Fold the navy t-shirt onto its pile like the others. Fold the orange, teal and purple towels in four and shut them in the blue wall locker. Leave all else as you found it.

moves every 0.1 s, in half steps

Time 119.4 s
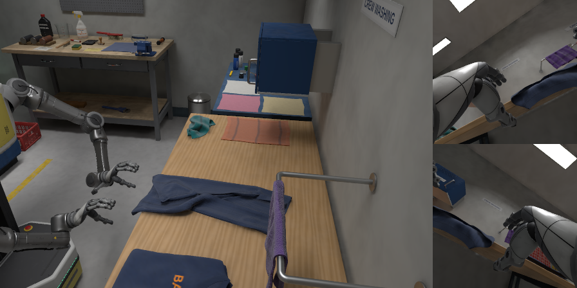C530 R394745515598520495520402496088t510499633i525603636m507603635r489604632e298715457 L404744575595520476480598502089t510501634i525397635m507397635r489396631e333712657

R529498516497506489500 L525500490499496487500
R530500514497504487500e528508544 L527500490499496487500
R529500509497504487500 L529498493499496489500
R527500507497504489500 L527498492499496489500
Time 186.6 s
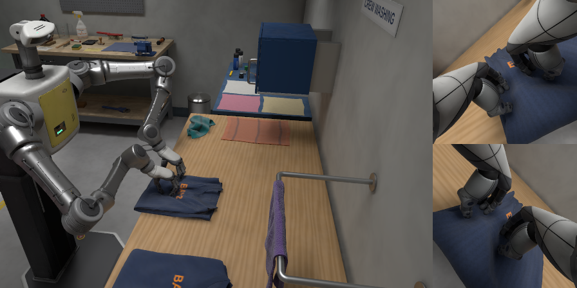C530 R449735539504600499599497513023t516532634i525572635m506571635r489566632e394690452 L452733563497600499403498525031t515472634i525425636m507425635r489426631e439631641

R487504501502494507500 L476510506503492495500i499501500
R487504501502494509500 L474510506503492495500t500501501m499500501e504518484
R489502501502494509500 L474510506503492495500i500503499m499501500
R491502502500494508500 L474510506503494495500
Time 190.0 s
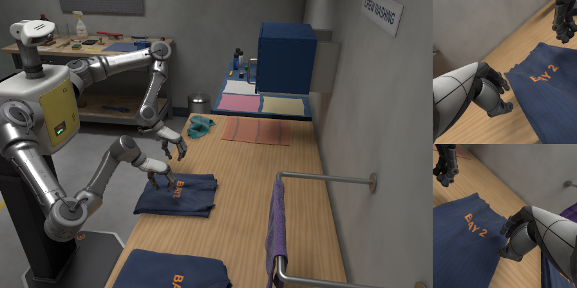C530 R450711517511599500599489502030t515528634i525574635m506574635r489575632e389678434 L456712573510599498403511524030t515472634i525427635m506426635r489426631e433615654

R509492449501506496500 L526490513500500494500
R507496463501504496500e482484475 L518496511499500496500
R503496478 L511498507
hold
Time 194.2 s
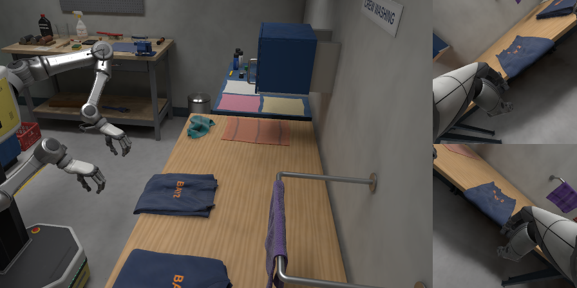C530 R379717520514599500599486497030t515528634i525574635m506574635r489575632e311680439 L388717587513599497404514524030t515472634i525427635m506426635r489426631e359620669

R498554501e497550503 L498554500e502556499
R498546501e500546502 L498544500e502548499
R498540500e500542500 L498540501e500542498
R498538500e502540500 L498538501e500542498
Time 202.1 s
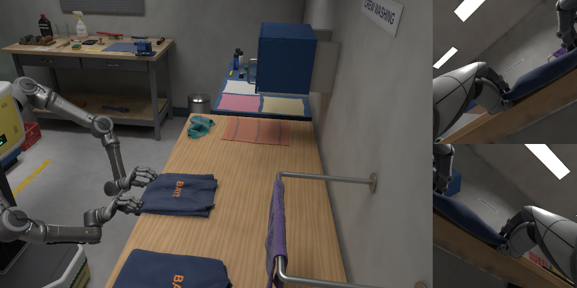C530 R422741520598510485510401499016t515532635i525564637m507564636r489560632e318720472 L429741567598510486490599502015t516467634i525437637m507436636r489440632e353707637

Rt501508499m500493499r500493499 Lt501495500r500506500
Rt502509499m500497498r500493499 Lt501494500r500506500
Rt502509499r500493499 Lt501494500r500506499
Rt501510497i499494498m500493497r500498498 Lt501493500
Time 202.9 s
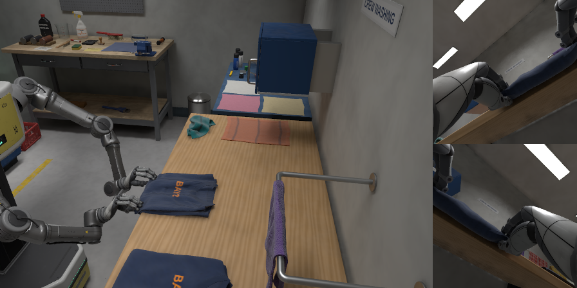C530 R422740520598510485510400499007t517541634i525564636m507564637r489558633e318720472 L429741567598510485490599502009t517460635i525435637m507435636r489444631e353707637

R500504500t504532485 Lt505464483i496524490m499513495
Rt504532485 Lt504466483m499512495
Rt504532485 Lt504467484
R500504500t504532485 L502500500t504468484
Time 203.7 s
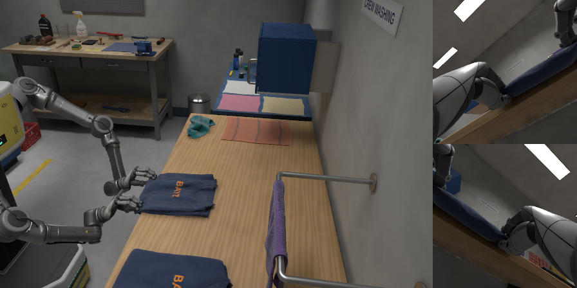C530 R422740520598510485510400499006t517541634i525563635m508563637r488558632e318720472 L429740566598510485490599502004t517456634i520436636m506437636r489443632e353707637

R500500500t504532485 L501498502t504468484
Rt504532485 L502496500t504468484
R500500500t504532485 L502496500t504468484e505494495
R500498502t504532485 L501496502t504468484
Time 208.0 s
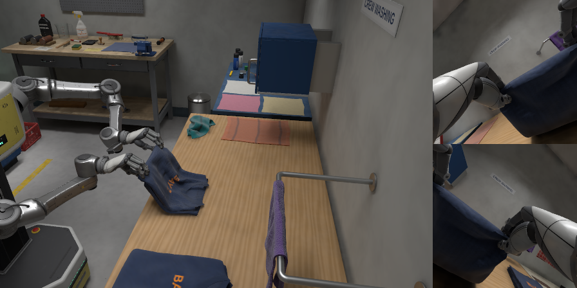C530 R433694518580558488558419492005t517540634i525561635m508561636r489554631e327695454 L440694565580558488442581509003t517456634i520436636m506438636r489443632e364664657

R528426495502502517500t504534484m498486494e536442505 L530426497502500517500t504469484e507438496
R528426495502502517500t504534484e535440507 L530426497502500517500t504469484
R530428495502500517500t504535484i496482493m499486494e533440508 L530426497502500515500t504468484
R530426495504500516500t504535483e532438512 L530426495502500515500t504468484
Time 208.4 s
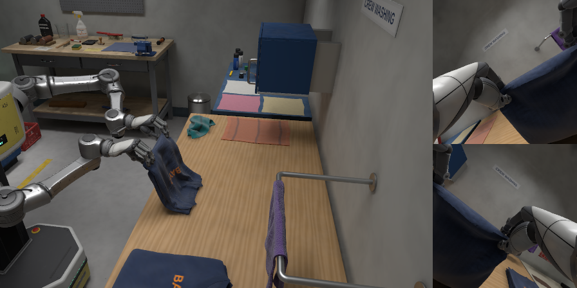C530 R440679517572569489568427490005t517539635i526560635m507560636r489554631e335682455 L447679565572568489433573510003t517456634i520436636m506438635r489443632e366650657

R530426495504500516500t505536483i496482492m499486493e532436514 L530428495502500517500t504468484
R533426494502500515500t505536483 L532428496502500517500t504468484
R533428494502500517500t505537483 L532428496502498515500t504468484
R534428494502500517500t505537483m499486494 L534426494502498515500t504468484
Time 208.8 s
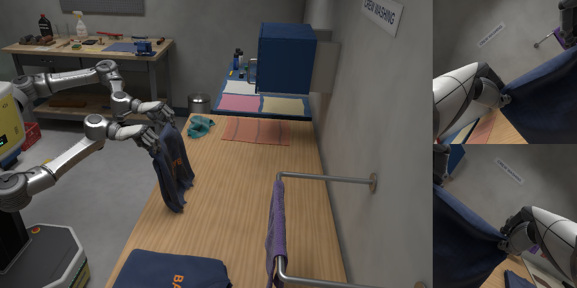C530 R447665516563577491576437489005t516538635i527559635m506560636r489554631e341668458 L454665563563577490424564511003t517456634i520436636m506438635r489443632e366638653

R534428494502500515500t505537483 L534428494504500517500t504468484
R534430494502500515500t505537483e525432533 L534428494504500517500t504468484e499442463
R534430494502500515500t505537483e524430537 L534430494502500515500t504468484e501444453
R532436496503500513500t505538483 L532436496501500513500t504468484
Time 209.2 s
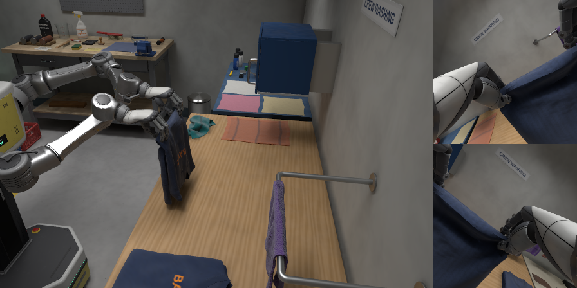C530 R455650514553585492584447488005t516538635i527558635m506559636r489554631e346653464 L462650562553585492416553513003t517456634i520436636m506438635r489443632e366625646

R528446497501500513500t505538483 L528446497501500511500t504468484
R519462497500500508500t505538483 L519460497502500509500t504468484
R509476496501502504500t505538483m500486494 L509474498t504468484
R502488499t505538483 L500488498t504468484
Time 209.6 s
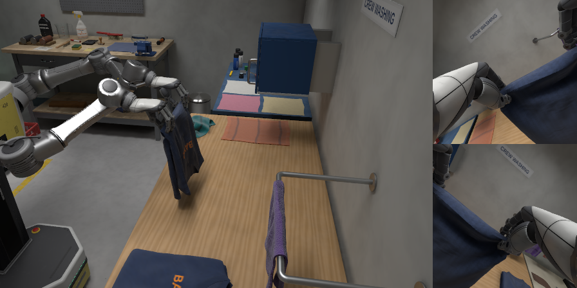C530 R459642514546588493587453487005t516537635i527558634m507559636r489553630e348645470 L467642561547588493413547514003t517456634i520436636m506438635r489443632e366620640

Rt505538482 Lt504468484
Rt505539482 Lt504468484
Rt505539482i495484493m497486493 L498498501t504468484
R496498499t505539482 Lt504468484
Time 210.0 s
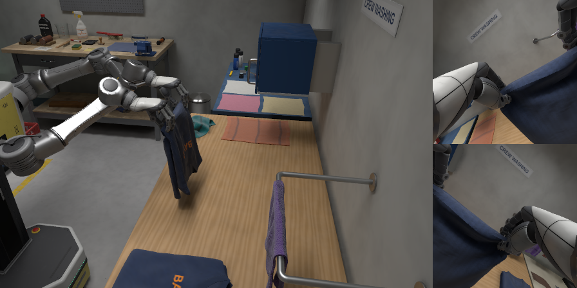C530 R460642514546588493587453486005t516537635i527558634m509559637r489554630e349645470 L467642561547588493413548513003t517456634i520436636m506438635r489443632e366620640

Rt505539482 Lt504468484
Rt505539482 Lt504468484
R496496501t505539482 Lt504468484
Rt505539482 Lt504468484
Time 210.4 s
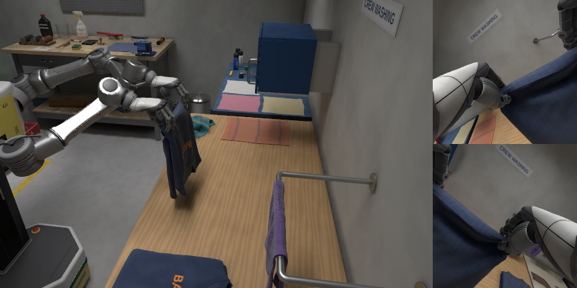C530 R460642514547588493587453486005t516537635i527557635m508559637r489553630e349645470 L467642561547588493413548513003t517456634i520436636m506438635r489443632e366620640

Rt505539482 Lt504468484
Rt505539482 Lt504468484
Rt505539482 Lt504468484
Rt505539482 L496496501500500502500t504468484
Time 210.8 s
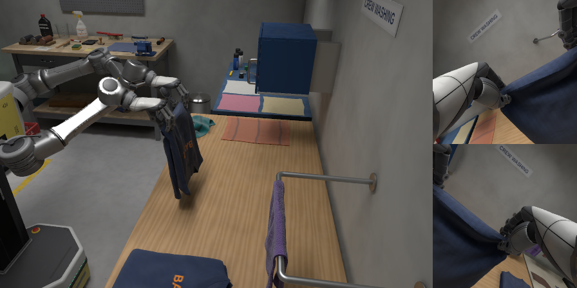C530 R460642514547588493587453486005t516537635i527557635m508559637r489553630e349645470 L467642561547588493413548513003t517456634i520436636m506438635r489443632e366620640

Rt505539482 Lt504468484
Rt505539482 Lt504468484
R496498499t505539482 L498498500t504468484
Rt505539482 Lt504468484
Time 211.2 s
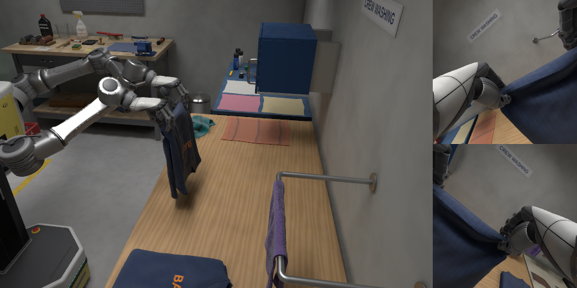C530 R459642514547588493587453486005t516537635i527557635m508559637r489553630e348645470 L467642561546588493413547513003t517456634i520436636m506438635r489443632e366620640

Rt505539482 Lt504468484
Rt505539482 Lt504468484
Rt505539482 Lt504468484
Rt505539482 Lt504468484
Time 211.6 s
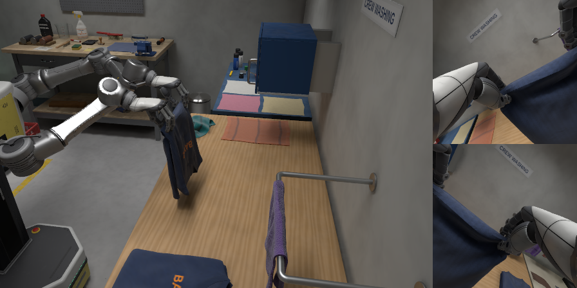C530 R459642514547588493587453486005t516537635i527557635m508559637r489553630e348645470 L467642561546588493413547513003t517456634i520436636m506438635r489443632e366620639

Rt505539482 Lt504468484
Rt505539482 Lt504468484
Rt505539482 Lt504468484
Rt505539482 Lt504468484
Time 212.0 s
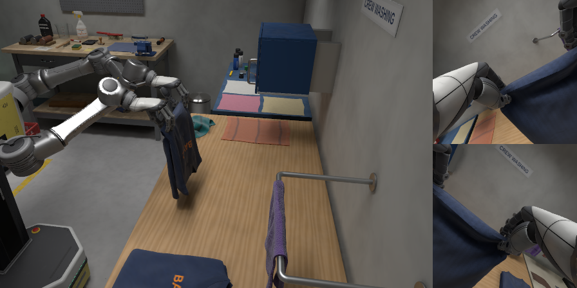C530 R460642514547588493587453486005t516537635i527557635m508559637r489553630e348645470 L467642561546588493413547513003t517456634i520436636m506438635r489443632e366620639

Rt505539482 Lt504468484
Rt505539482 Lt504468484
Rt505539482 Lt504468484
Rt505539482 Lt504468484 B502496500
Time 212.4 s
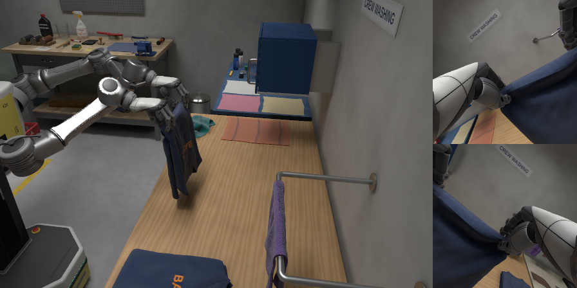C530 R459642514547588493587453486005t516537635i527557635m508559637r489553630e348645470 L467642561546588493413547513003t517456634i520436636m506438635r489443632e366620639

Rt505539482 Lt504468484 B504489500
Rt505539482 Lt504468484 B508482500
R498500491500498500500t505539482 Lt504468484 B511474500
Rt505539482 Lt504468484 B514467500
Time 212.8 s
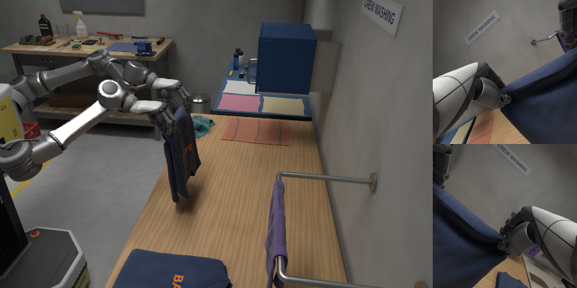C530 R462642505547588493587453487005t516537635i527557635m508559637r489553630e350645462 L469642552546588492413547513003t517456634i520436636m506438635r489443632e368620632

Rt505539482 Lt504468484 B516460501
Rt505539482 Lt504468484 B519454501
Rt505539482 Lt504468484 B521449500
Rt505539482 Lt504468484 B523445500
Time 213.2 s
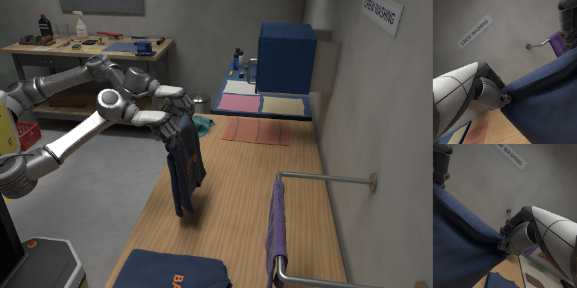C530 R468642484547588493587453487005t516537635i527557635m508559637r489553630e356645442 L475642531546588492413547513003t517456634i520436636m506438635r489443632e373620612

Rt505539482 L497498497t504468484 B525441500
Rt505539482 Lt504468484 B527437500
Rt505539482 Lt504468484 B528435500
Rt505539482 Lt504468484 B528434501
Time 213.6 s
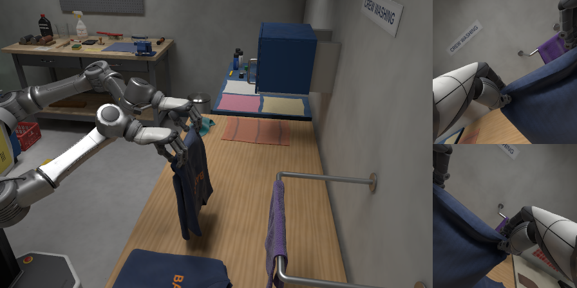C530 R476642455547588493587453487005t516537635i527557635m508559637r489553630e364645415 L483642503546588493413547513003t517456634i520436636m506438635r489443632e380620584

Rt505539482 Lt504468484 B527434501
Rt505539482 Lt504468484 B527435500
Rt505539482 Lt504468484 B527436500
Rt505539482 Lt504468484 B526439500
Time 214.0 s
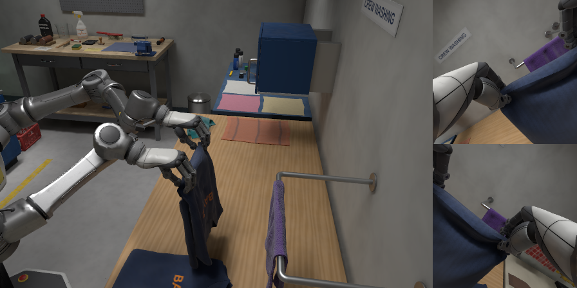C530 R483642426547588493587453487005t516537635i527557635m508559637r489553630e372645385 L490642474546588493413547513003t517456634i520436636m506438635r489443632e388619555

Rt505539482 Lt504468484 B524442501
Rt505539482 Lt504468484 B523446500
Rt505539482 Lt504468484 B521451500
Rt505539482 Lt504468484 B518457500
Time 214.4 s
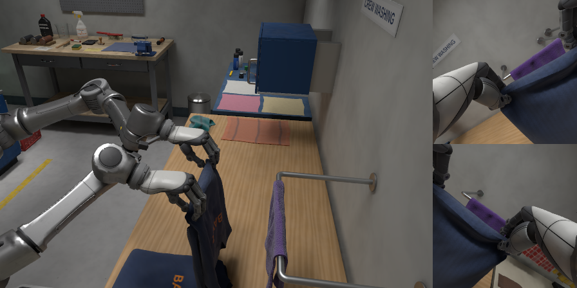C530 R490642402547588494587453487005t516537635i527557635m508559637r489553630e378645361 L497642450546588493413547513003t517456634i520436636m506438635r489443632e395619531

Rt505539482 Lt504468484 B515463501
Rt505539482 Lt504468484 B513470500
Rt505539482 Lt504468484 B510477500
Rt505539482 Lt504468484 B506484500
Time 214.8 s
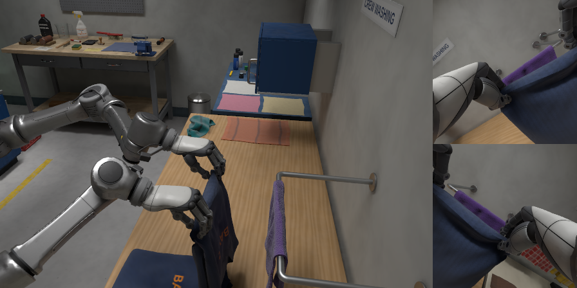C530 R494642390547588494587453487005t516537635i527557635m508559636r489553630e382645347 L501642438546588493413547513003t517456634i520436636m506438635r489443632e399619517

Rt505539482 Lt504468484 B503492500
Rt505539482 Lt504468484
Rt505539482 Lt504468484
Rt505539482 Lt504468484
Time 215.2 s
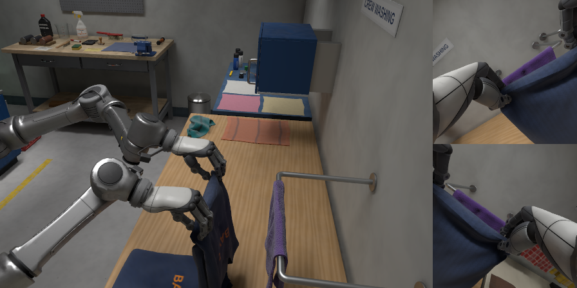C530 R494642389547588493587453488005t516537635i527557635m508559636r489553630e383645345 L501642437546588493413547513003t517456634i520436636m506438635r489443632e399619515

Rt505539482 Lt504468484
Rt505539482 Lt504468484
Rt505539482 Lt504468484
Rt505539482 Lt504468484
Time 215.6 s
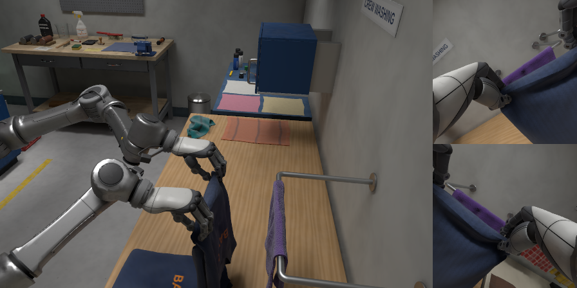C530 R494642389547588493587453487005t516537635i527557635m508559636r489553630e383645345 L501642437546588493413547513003t517456634i520436636m506438635r489443632e399620515

Rt505539482 Lt504468484
Rt505539482 Lt504468484
Rt505539482 Lt504468484
Rt505539482 Lt504468484
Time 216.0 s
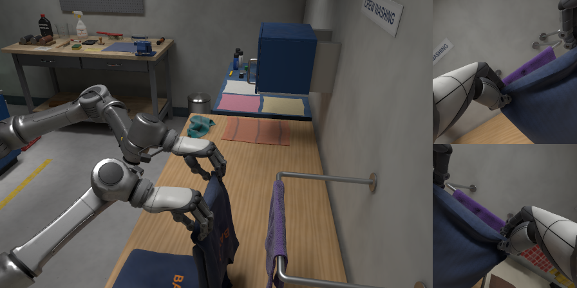C530 R494642389547588493587453488005t516537635i527557635m508559636r489553630e383645345 L501642437546588493413547513003t517456634i520436636m506438635r489443632e399620515

Rt505539482 Lt504468484
Rt505539482 Lt504468484
Rt505539482 Lt504468484
Rt505539482 Lt504468484
Rt505539482 Lt504468484
Rt505539482 Lt504468484
Rt505539482 Lt504468484
Rt505539482 Lt504468484
Rt505539482 Lt504468484
R498498500t505539482 L498498500t504468484
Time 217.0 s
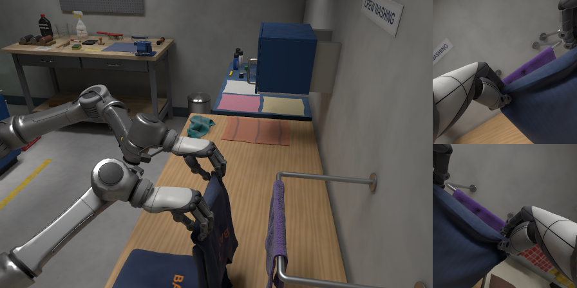C530 R494642389547588493587453488005t516537635i527557635m508559636r489553630e383645345 L501642437546588493413547513003t517456634i520436636m506438635r489443632e399620515

R503500497t505539482 L505500497t504468484
R513502491t505539482 L515502491t504468484
R522506485500502502500t505539482 L526506486500502502500t504468484
R527512482501502504500t505539482 L530512481501502502500t504468484
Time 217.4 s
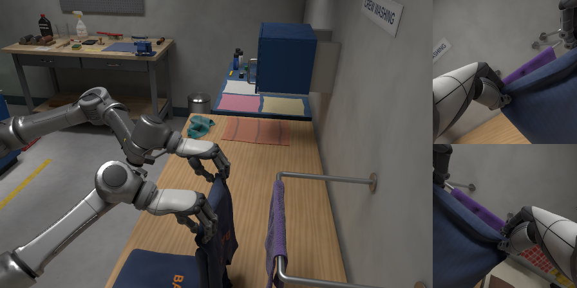C530 R497643387546589493588453487005t516537635i527557635m508559636r489553630e384645346 L504643435546589492412546514003t517456634i520436636m506438635r489443632e400621511

R525518482501502504500t505539482 L529518483501502502500t504468484
R517522484500504502500t505539482 L522522487501502502500t504468484
R506528493t505539482 L508526494t504468484
R494532500t505539482 L494530499t504468484
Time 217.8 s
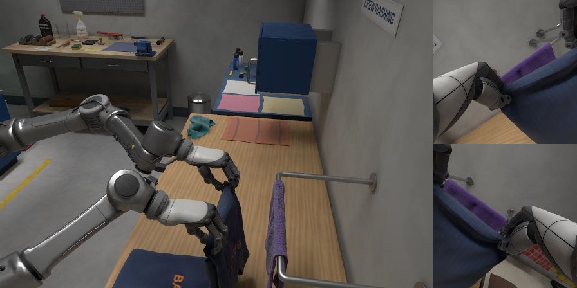C530 R501648384544590493588456485005t516537635i527557635m508559636r489553630e385646349 L510648432543590493412544515003t517456634i520436636m506438635r489443632e402624504

R483534502500500498500t505539482 L483536502499500498500t504468484
R474534504501500496500t505539482 L474534506499500496500t504468484e502520523
R468526504499500496500t505539482 L467528506499500496500t504468484e499514529
R464518505497500495500t505539482 L463516507498500493500t504468484
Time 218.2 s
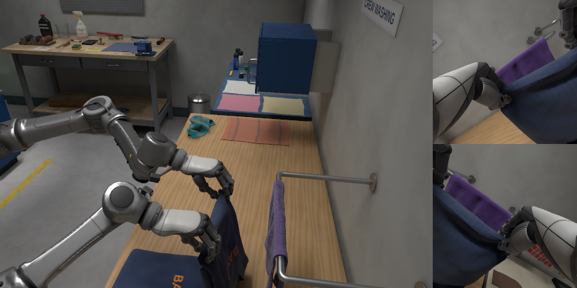C530 R497655385546588492587453485005t516537635i527557635m508559636r489553630e383653344 L505655433546588493413547515003t517456634i520436636m506438635r489443632e402628510

R457512508500500494500t505539482 L457512506498500493500t504468484
R454510509500500494500t505539482e488518474 L454510509499500496500t504468484
R451510506499500496500t505539482 L452508511499500496500t504468484
R451510508499500496500t505539482 L451510508500502494500t504468484
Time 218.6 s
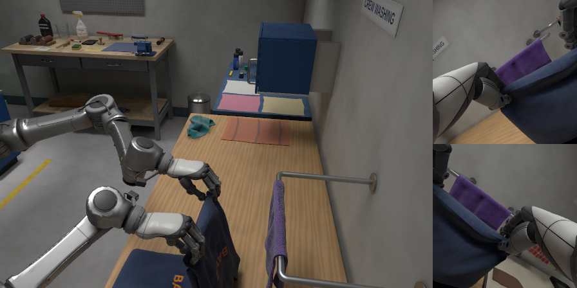C530 R488658386550586491585449485005t516537635i527558635m508559636r489553630e379658337 L496658434550586491415551514003t517456634i520436636m506438635r489443632e401630519

R451510508500500494500t505539482 L451510508500500494500t504468484e495510528
R452512509500500494500t505539482 L452512509500500494500t504468484e493506527
R455514507498500493500t505539482 L455516507500500494500t504468484
R457516508498500493500t505539482 L457518508500500494500t504468484
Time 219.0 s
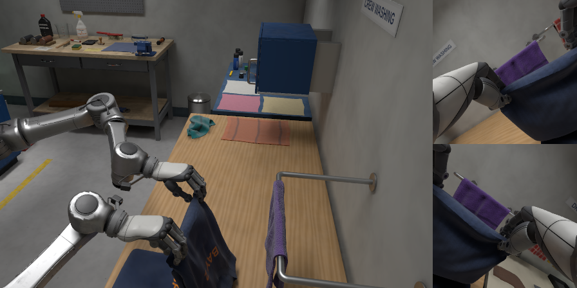C530 R478661388555583491582444485005t516537635i527558635m508559637r489553630e375663332 L487661436555583491418556514003t517456634i520436636m506438635r489443632e399632526

R461518509498500493500t505539482 L459520506498500493500t504468484
R461522507498500493500t505539482 L461522509498500493500t504468484
R461524507498498491500t505539482e484524483 L461522507498500493500t504468484
R459524506500500492500t505539482 L461524507500500492500t504468484
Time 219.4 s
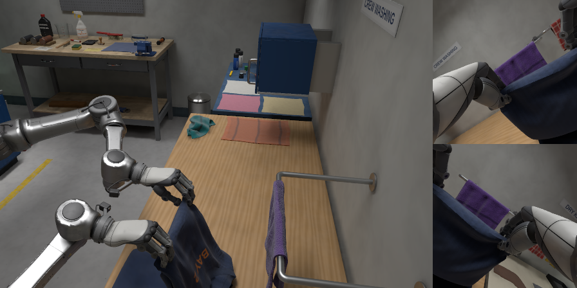C530 R471666390560579490578439487005t516537635i527558635m508559637r489554630e372669328 L479666437560580489422561513003t517456634i520436636m506438635r489443632e398636531

R460528504500500494500t505539482 L462526505500500492500t504468484
R464528505498500493500t505539482 L464530505498500491500t504468484
R469526507498500493500t505539482 L467526506498500493500t504468484e499520506
R474520506500500494500t505539482 L474522506499500496500t504468484e499516504
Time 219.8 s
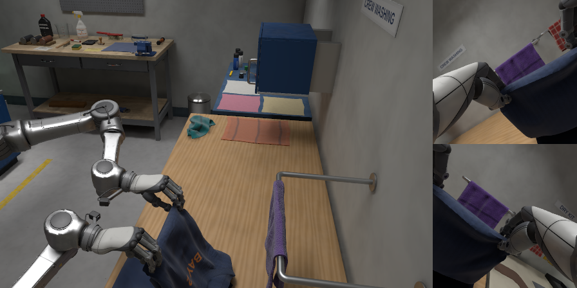C530 R463672391564576489575435487005t516537635i527558635m508559637r489554631e369675326 L472672439565575489426566513003t517456634i520436636m506438635r489443632e398642534

R481512503499500496500t505539482 L481512503501500496500t504468484e500510500
R489508501t505539482 L487506501500500498500t504468484e501508496
Rt505539482 Lt504468484e502508500
Rt505539482 Lt504468484
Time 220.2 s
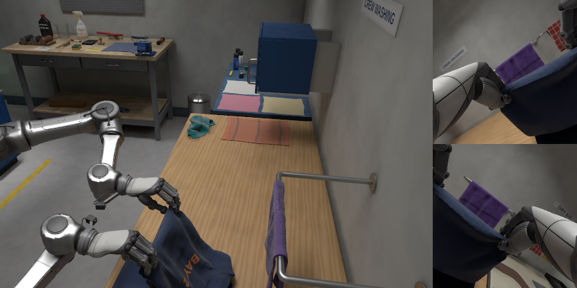C530 R461674391566574489573433487005t516537635i527558635m508559637r489554631e368677325 L469674439566574489427567513003t517456634i520436636m506438635r489443632e398643535

Rt505539482 Lt504468484
Rt505539482 Lt504468484
Rt505539482 Lt504468484
Rt505539482 Lt504468484
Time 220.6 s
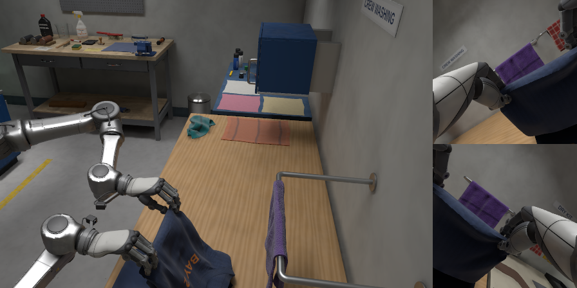C530 R461674391566574489573433487005t516537635i527558635m508559637r489554631e367677325 L469674439566574489427567513003t517456634i520436636m506438635r489443632e398643535

R498496501t505539482 Lt504468484
Rt505539482 Lt504468484
Rt505539482 Lt504468484
Rt505539482 Lt504468484
Rt505539482 Lt504468484
Rt505539482 Lt504468484
Rt505539482 Lt504468484
R494500500500500498500t505539482 L496500501t504468484
R489504501t505539482 L491504502499500498500t504468484
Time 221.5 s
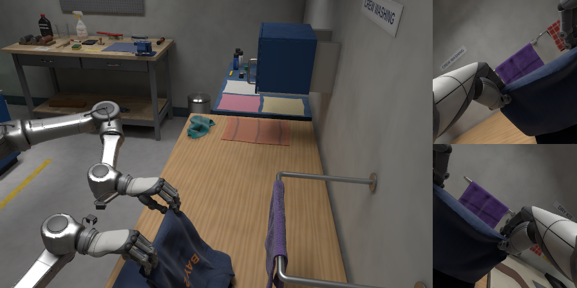C530 R461674391566574489573433487005t516537635i527558635m508559637r489554631e367677325 L469674439566574489427567513003t517456634i520436636m506438635r489443632e398643535

R483512502499500496500t505539482 L483512502499500496500t504468484
R476522504498500493500t505539482 L474522504500500494500t504468484
R468532504498500491500t505539482 L468530504498500491500t504468484
R464536505498500491500t505539482 L464536505498500491500t504468484
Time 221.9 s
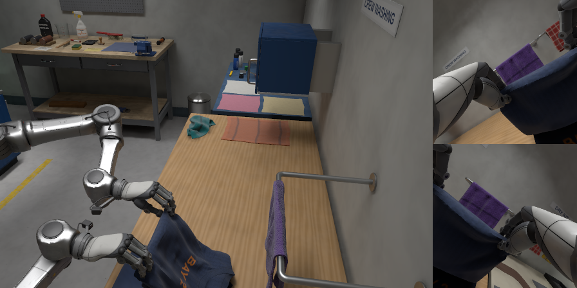C530 R457678392569571488570430488005t516537635i527558635m508559637r489554631e365682324 L465678440569571488430570512003t517456634i520436636m506438635r489443632e397648536

R464540505499500489500t505539482 L464540505499500489500t504468484e500534500
R464540505499500489500t505539482e477532492 L464540505499500489500t504468484
R464540503498500491500t505539482 L464540505498500491500t504468484
R464540505498500491500t505539482 L464542505498500491500t504469484
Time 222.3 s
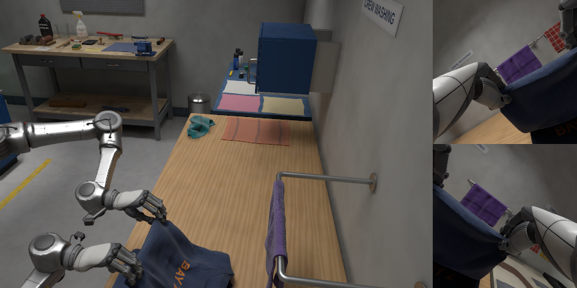C530 R449687393574566487565425488005t516538635i527558635m508559637r489554631e360689323 L457687441574566487435575511003t517456634i520436636m506438635r489443632e397656537

R465542508498500491500t505539482 L464542503499500489500t504469484
R466542506499500489500t505539482i494483492 L466540504499500489500t504469484
R466542504499500489500t505538482e476530496 L467542506498500491500t504469484e497538497
R468542504498498491500t505538482i496482492 L467544506498500491500t504469484e495538495
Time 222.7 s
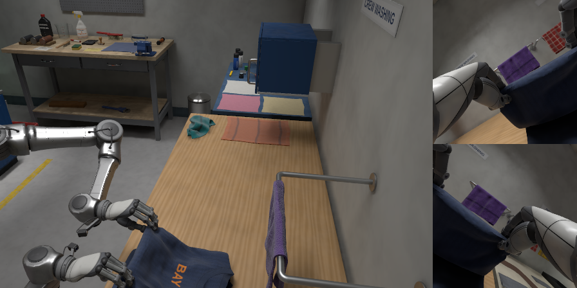C530 R442696394579560486559420489005t516538635i522559635m508559637r489553630e354697323 L450696442579560486441580510003t518456634i520436636m506438635r489443632e396665537

R470542505498500491500t505538483m498485493 L468542504498500491500t504469484e495538495
R468544504498500491500t505538483 L468544504498500491500t504469484
R468544504498500491500t505538483 L470544505500498492500t504469484
R469546507498500491500t505539482 L470544505500498492500t504469484
